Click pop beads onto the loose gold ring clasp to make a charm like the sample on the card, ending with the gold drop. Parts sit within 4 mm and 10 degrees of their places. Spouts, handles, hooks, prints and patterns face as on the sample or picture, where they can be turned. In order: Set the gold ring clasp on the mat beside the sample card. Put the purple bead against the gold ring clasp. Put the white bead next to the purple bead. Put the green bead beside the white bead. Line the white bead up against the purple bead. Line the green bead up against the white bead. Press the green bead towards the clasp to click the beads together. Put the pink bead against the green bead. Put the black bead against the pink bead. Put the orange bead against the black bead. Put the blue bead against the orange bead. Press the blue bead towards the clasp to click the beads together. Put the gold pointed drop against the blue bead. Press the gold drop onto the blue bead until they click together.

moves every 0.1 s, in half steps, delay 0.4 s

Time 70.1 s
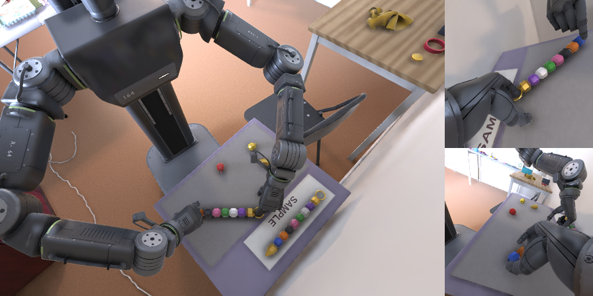C563 R460666282481593531587501550027t512512604i512567606m506536561r491534553l481533547e380603270 L513673288477597509517495598027t513488605i513434606m505463562r491466555l482467550e534627381

R489498514507572497500l500500501e461498511 Le498502499
R486498515507576497500l500500501
R485498514505584496500
R483498509503596495500
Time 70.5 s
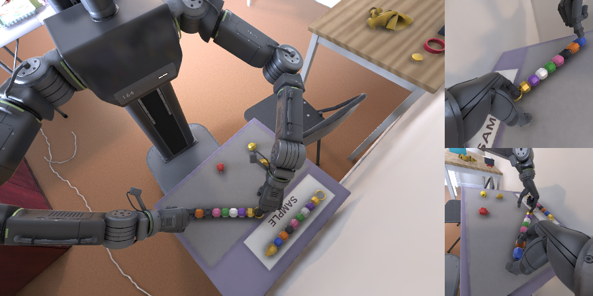C563 R457666283504592539599501487027t512512604i512567606m505536562r491534555l482533549e364596272 L513673288477597509516494599027t513488605i513434606m505463562r491466555l482467550e534627381

R483496509502610492500
R485500510501612491500e515570506
R488506509502600489500 L499500502
R492520509501574491500 L495500504
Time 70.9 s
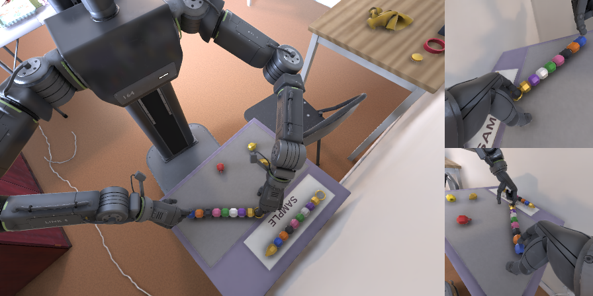C563 R455666286521591537585502447027t512512604i512567606m505536562r491534555l482533550e356599274 L513673288477597509516495599027t513488605i513434606m505463562r491466555l482467550e534627381

R496536507500544496500 L488502504
R500540504 L485506505
R505532503 L488512504
R509518501 L491514504
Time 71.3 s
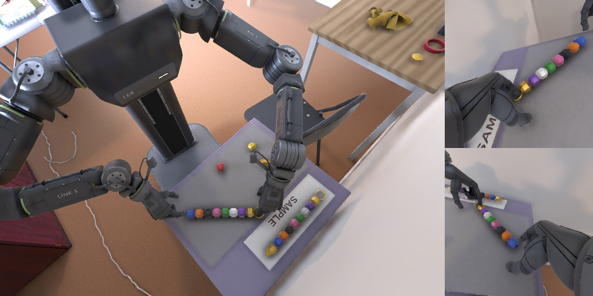C563 R453667287542589519540501408027t512512604i512567606m505536562r491534555l482533550e355611276 L513673288477597509516495599027t513488605i513434606m505463562r491466555l482467550e534627381

R513508501 L489510503
R521502501 L484510504
R533502503 L475510503
R537502504i501500500 L475510503
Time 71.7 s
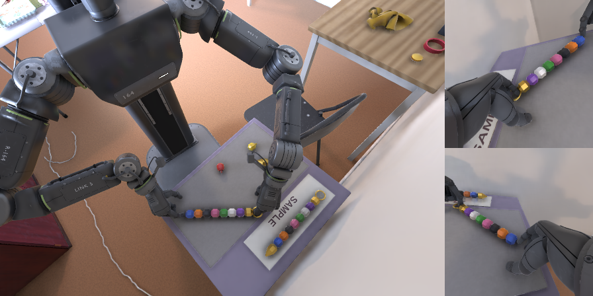C563 R453672287546588510521500402027t512512604i512567606m505536562r491534555l482533550e359617277 L511674289477597509516495599026t513488605i512434606m505463562r491466555l482467550e534628382

R534502506 L475510503i502499500
Ri502502500 Li503499500
hold
R502500501500498500500t500501500i503503501 L502500501500502500500
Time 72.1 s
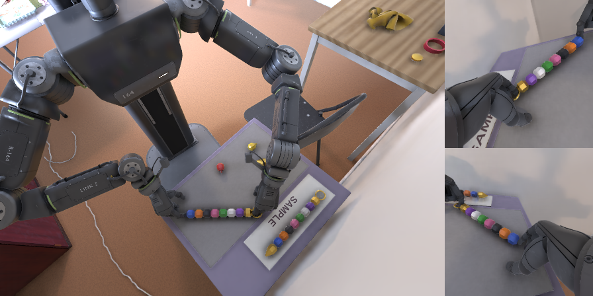C563 R455673287546588510520500402026t512512604i511565605m505536562r491534555l482533550e362619276 L510674289477597508515496599026t513488605i511434605m505463562r491466555l482467550e534628382

Li504498501
hold
Ri503502501
Ri503502501
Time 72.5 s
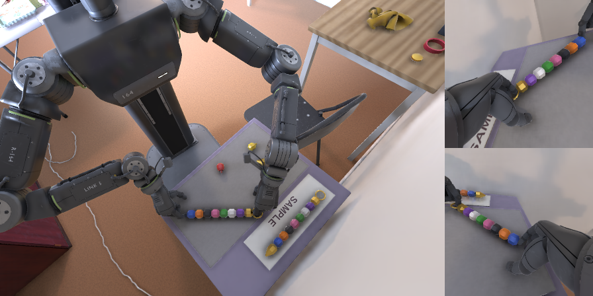C563 R456673287545589508517500401026t512512604i511564604m505536562r491534555l482533550e365620276 L510674289477597507512496599026t513488605i511435605m505463562r491466555l482467550e534628383

R502500501i503501501
R499500502501492498500i503501501 L493504500502506501500
R495502501502488497500 L490508501503508502500
R484502500 L496504500
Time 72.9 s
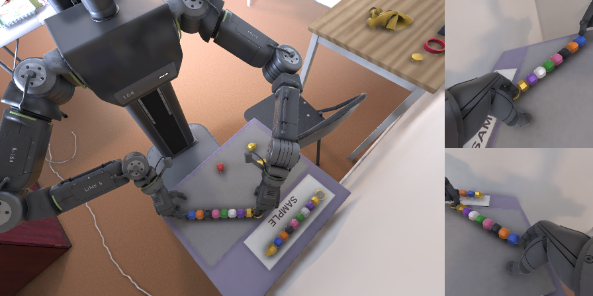C563 R456673286545589508517500401026t512513604i512566605m505536562r491534555l482533550e364620276 L511674289477597507512496599026t513488605i513434605m505463562r491466555l482467550e534628383

R477498500 L504500500
R479484499 L516494496i502498501
R490466501i499500500 L526490492
R516456512i498499499 L527490493i500498500
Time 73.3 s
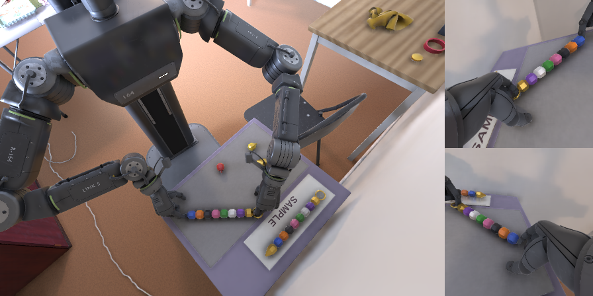C563 R455673286545589509519500402026t512513604i513566606m505536562r491534555l482533550e363619276 L511674289477597507514496599026t513488605i513434605m505463562r491466555l482467550e534628382

R543458526i498499499e555496482 Li498501500
R573472541e601510479 L502496501i499501499
R598484554500502500500e648482467 L487498502i499501500
R615494564e697432466 L483498501i499501500
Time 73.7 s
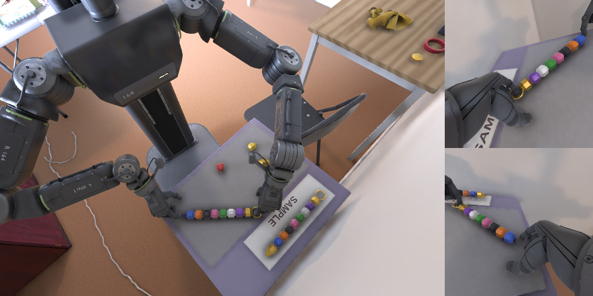C563 R452671286546588511522500402026t512513604i515567606m505536562r491534555l482533550e358617277 L513674288477597509516494599027t513488605i515433606m505463562r491466555l482467550e534628381

R623498567e723392482 L485500502i499500500
R628498567497502501500e719398512
R629498568e699426542
R632496572499502502500e671456558
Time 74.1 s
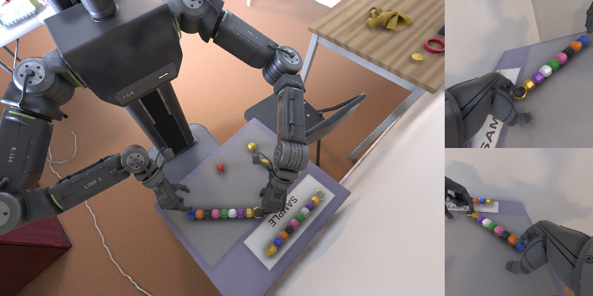C563 R462666292546588511522501402026t512513604i513566605m505536562r491534555l482533550e371617274 L514673288477597509516494599027t513488605i514433605m505463562r491466555l482467550e534627381

R633496574500502500500e651484571 L499498502
R633496574e631504578
R634498576501502498500e616522586
R621500567501502498500e595536582
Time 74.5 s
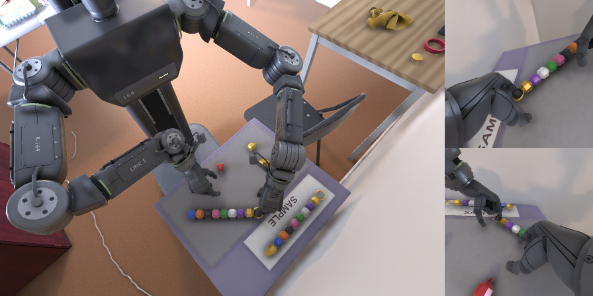C563 R484666302546588510521500402026t512513604i513566605m505536562r491534555l482533550e407602273 L513673288477597509516494599027t513488605i513434605m505463562r491466555l482467550e534627381

R599504557e568538569
R564508538e543536549
R533504519e520524526
R510502506
